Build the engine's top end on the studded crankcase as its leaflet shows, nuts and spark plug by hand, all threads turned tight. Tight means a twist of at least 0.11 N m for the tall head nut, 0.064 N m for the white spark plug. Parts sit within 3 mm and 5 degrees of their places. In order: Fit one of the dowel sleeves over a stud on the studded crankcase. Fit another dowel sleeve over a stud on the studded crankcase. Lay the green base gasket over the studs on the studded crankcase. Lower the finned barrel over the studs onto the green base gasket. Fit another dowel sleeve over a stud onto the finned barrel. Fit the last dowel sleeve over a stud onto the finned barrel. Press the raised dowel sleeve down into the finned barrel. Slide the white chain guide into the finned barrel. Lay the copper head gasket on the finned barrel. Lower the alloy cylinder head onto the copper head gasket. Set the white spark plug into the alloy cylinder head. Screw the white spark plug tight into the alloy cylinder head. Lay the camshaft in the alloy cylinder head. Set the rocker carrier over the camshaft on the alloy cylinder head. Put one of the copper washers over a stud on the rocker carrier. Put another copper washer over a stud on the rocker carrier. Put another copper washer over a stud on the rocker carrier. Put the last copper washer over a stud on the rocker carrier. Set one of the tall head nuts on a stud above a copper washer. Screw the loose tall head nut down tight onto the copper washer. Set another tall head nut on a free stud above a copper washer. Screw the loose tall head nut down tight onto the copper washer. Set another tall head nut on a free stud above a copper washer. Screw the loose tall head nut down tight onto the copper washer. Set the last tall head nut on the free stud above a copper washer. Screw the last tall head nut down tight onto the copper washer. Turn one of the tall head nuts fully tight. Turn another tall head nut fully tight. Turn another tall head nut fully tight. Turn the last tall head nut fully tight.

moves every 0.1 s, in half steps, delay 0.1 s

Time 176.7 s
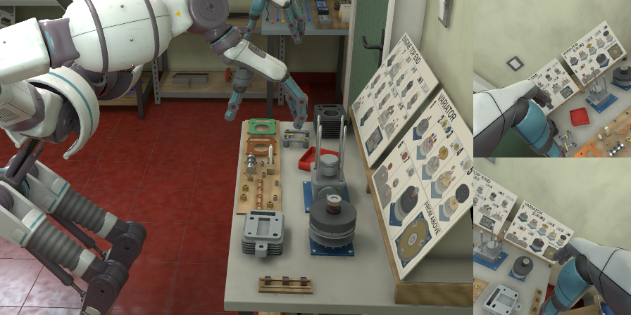C529 R515627528500600500599500483119t521486652i530630654m506630655e385584483 L526626656500600499401500517119t521514652i530370654m506370654e480615766

hold
B495500506
B483499520
B470497535
B465497541
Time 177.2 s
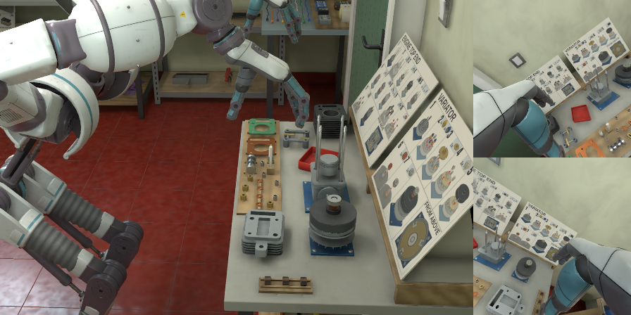C529 R516628536499600501599501489119t521486652i530630654m506630655e387584485 L520627665499600500401499511119t521514652i530370654m506370654e467615773

B471498533
B486499516
hold
hold
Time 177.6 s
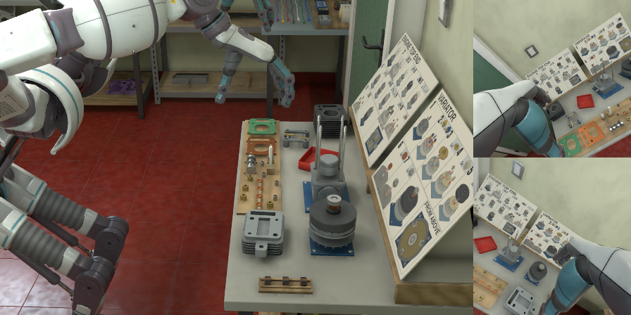C529 R511626547500600500600500495119t521486652i530630654m506630655e388583488 L507626676500600499400501505119t521514652i530370654m506370654e450615780

hold
hold
hold
hold
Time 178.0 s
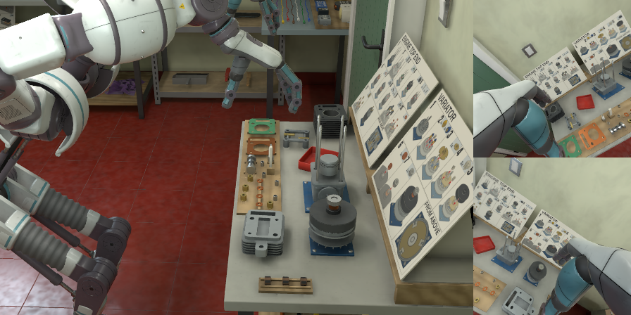C529 R512627547500600500600500495119t521486652i530630654m506630655e389584487 L509626675500600499400500505119t521514652i530370654m506370654e451615779

hold
hold
hold
hold
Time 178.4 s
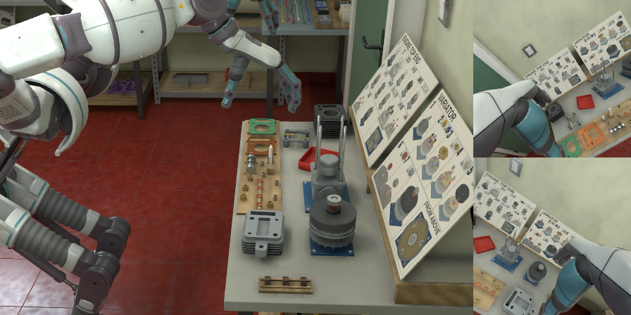C529 R513627546499600500600501495119t521486652i530630654m506630655e388584487 L510627675499600499400499505119t521514652i530370654m506370654e451615779

Ri499500500m500492500
Ri496500500m500468494
Ri493500499m501438471
Ri493500499m502437446
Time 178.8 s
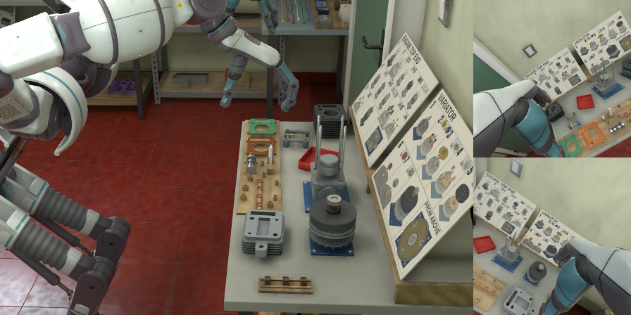C529 R513627547500600500600500495105t521486652i526629653m506593646e388584487 L509627675500600499400500505119t521514652i530370654m506370654e451615779

Rm502462452
hold
Rm501497491
Rm501499494
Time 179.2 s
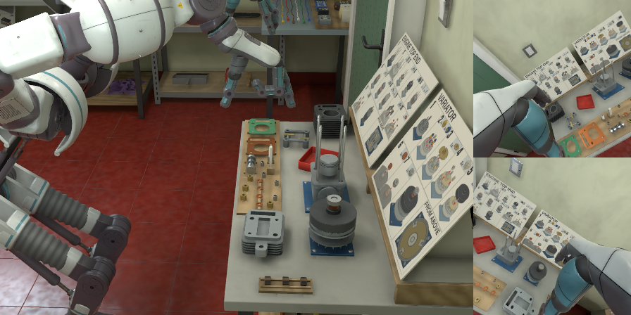C529 R513627547500600500600500495086t521486652i522629653m508555599e388584487 L509626675500600499400500505119t521514652i530370654m506370654e451615779

hold
Rm500500497
Li499500500m500510500
Li496500500m500537493
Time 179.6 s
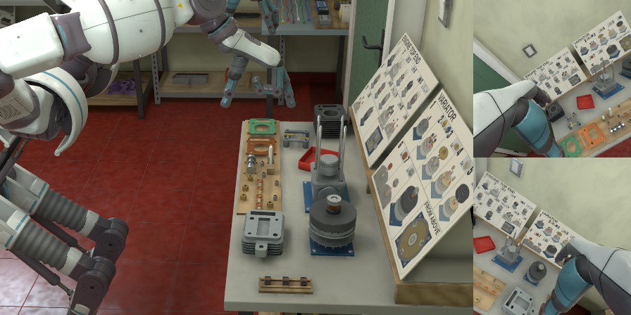C529 R513627547500600500600500495086t521486652i522629653m509555593e388584487 L509627675500600499400500505119t521514652i530370654m506370654e451615779

Li493500499m501564468
Li493500499m502560450
Lm503535449
hold
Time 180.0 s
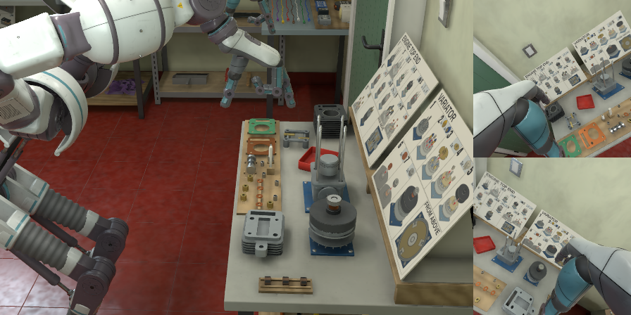C529 R513627547500600500600500495086t521486652i522629653m508554593e388584487 L509627675500600499400500505087t522514652i522371653m508443606e451615779

hold
Lm500500497
hold
Lm500500499
R501508504t500503501i500490502 L502502500t500497501i500510502
R504520509500498500500t500506501i500487502 L506506499500502500500t500494501i500513502
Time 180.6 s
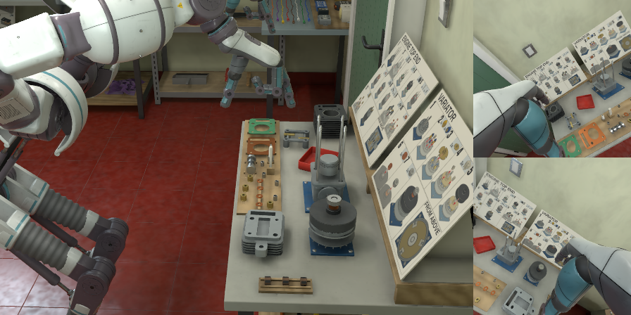C529 R513627547500600500600500495086t521486652i522629653m508554593e388584487 L509627675500600499400500505086t522514652i522371653m508445593e451615779

R507536517500496500500t500509501i500486501 L512510498500504500500t500491501i500515501
R509548523500494500500t500510500i500488500 L516512497500506500500t500490500i500512500
R509558527500492500500t500510500i500489500 L516514497500506500500t500490500i500510500
R510562529500490500500t500511500i500489500 L517516494500506500500t500489500i500510500
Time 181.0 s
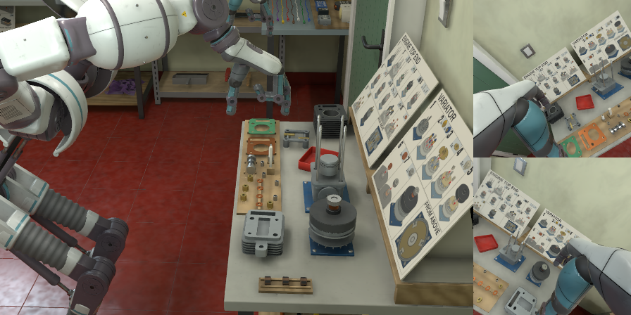C529 R514636551499600500600501498065t522497653i522611654m508554593e392584487 L512629674500600499400500508065t522503653i522390654m508446593e452617779

R510568531500488500500t500511500i500490500 L517518494500508500500t500489500i500510500
R513568532502488498500t500511500i500490500 L519518494500508500500t500489500i500511500
R513568532502488498500t500511500i500489500 L524520495500508500500t499489500i500511500
R510568531502488500500t500511500i501489500 L525522495500510500500t500489500i501511500
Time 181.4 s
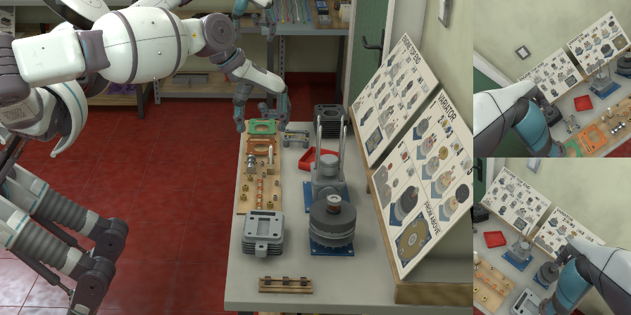C529 R517650557500600500600500507045t522511653i522597655m508554593e398586488 L516632673499600500401499514045t522489653i522403655m508446593e454619779

R510570531500488500500t500511500i501489500 L525522495498510498500t500489500i501511500
R513568532500488500500t500510500i501489500 L525522493498510498500t500490500i501511500
R513566532502488500500t500510500i501490500 L525524493500512500500t500490500i501510500
R513568532502488500500t499510500i500496500 L525524493500512500500t500490500i500504500e506512499
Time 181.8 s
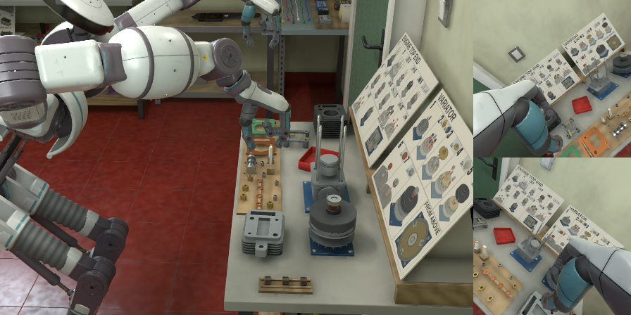C529 R519663563500600500599501514027t522522653i523585655m508554593e404587489 L521637672500600499402500520027t522478653i523415655m508446593e455622779

R510568531500488500500t500510500i500496500 L525522493500510500500t500490500i500504500e502508502
R510568531500488498500t500503500i500499500 L525520495500510500500t500498500i500501500
R511566533502488498500t501504499i501491499m500500499 L524522495500510500500t500496499i501508499m500500499
R513568532502488500500t500499500i500499500m500500499 L522522496498508498500t499500500i500501500m500500501
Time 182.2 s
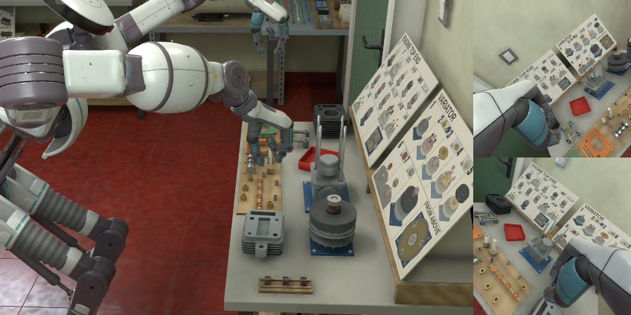C529 R521678570500600499597501523014t521533653i523579655m508554593e414588491 L526642671499600500404499529014t521467653i523421655m508446593e457624778

R513568532502490500500t500503500m500500501 L520518496498508498500t500496500m500500501
R513568532502490500500t500503501m500500501 L520516496500508500500
R510564531500490500500t500504499i500497499m500499500 L518514496500506500500t501495499i501504499m500500499
R509558527500490500500t501512497i502487497m500500496 L515514495500504500500t501487497i502514496m500500496
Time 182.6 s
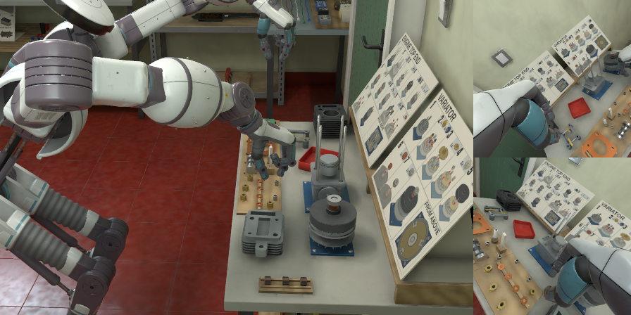C529 R524694578499600500595501532010t522536653i523578655m508554593e427592496 L531646670499600500406499535010t521464653i523422655m509446593e459628777

R509550523t500501500i500501500m500500499 L512512498500504500500t500499500i500499500m500500499
R506540517502496498500m500500501 L510510498500504500500t500497500i500501500m500500499
R504528511502496498500m500500502 L508506498500504498500t499506502i498491503m500500502
R501512506 Li499495501
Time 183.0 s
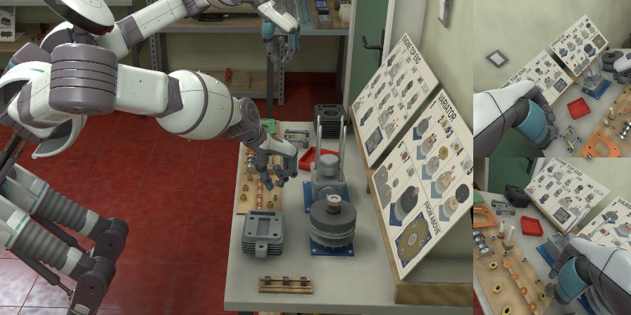C529 R526704582500600500593501536005t522540653i524575654m509554592e433594498 L534648669499600500407499538003t522459652i524427654m509446591e460629777

Lt500503501
R500498500500500500500
R500498500
L500502500
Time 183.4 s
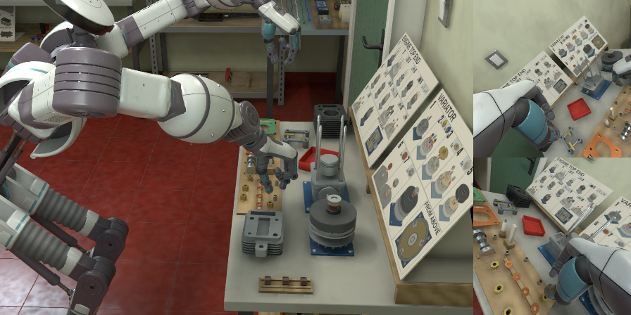C529 R526705583500600500593500537008t522538653i524578654m509554593e434595498 L534649669500600500408500539008t521462653i523422655m509446593e460629777

hold
R500502502
R500520510
R498538521
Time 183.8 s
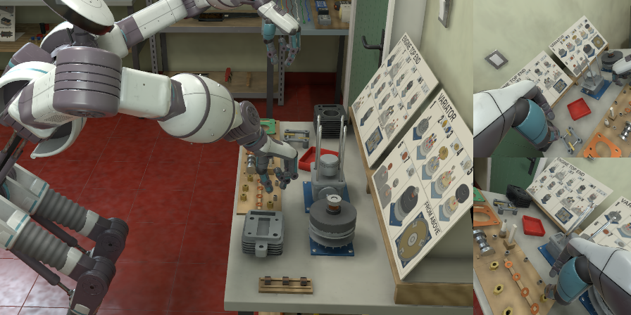C529 R526705583500600500593500537008t522538653i524578654m509554593e434595498 L534649669500600500408500539008t521462653i523422655m509446593e459630777

R500548518
R500544510
R498526502
R498508500
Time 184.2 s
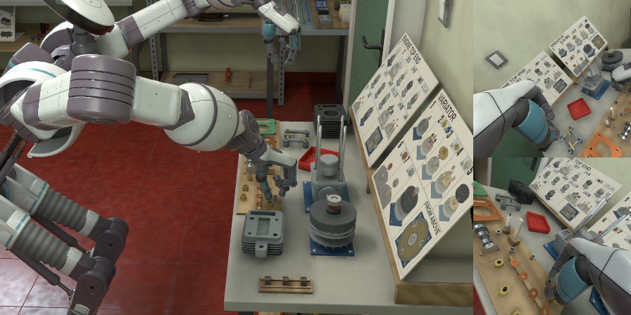C529 R526715587500600500593500537008t522538653i524578654m509554593e440601499 L534649669500600500408500539008t521462653i523422655m509446593e460630777

hold
hold
Rt500501500
Rt500505500i500497500
hold
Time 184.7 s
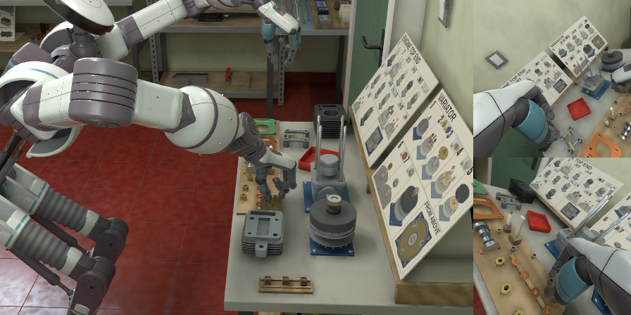C529 R526715587500600500593500537008t521538653i524578654m509554593e440601499 L534649669500600500408500539008t521462653i523422655m509446593e459630777

Rt500505500i500499500
Rt500504500i500502500
Rt500504500
Rt500505500
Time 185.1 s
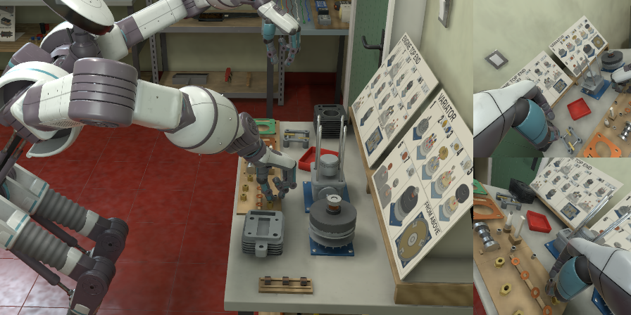C529 R526715587500600500593500537003t522543653i524578655m509554593e440601499 L534649669500600500408500539008t521462653i523422655m509446593e459630777

Rt500505500
Rt500506500
Rt500506499
Rt500504498i500497499
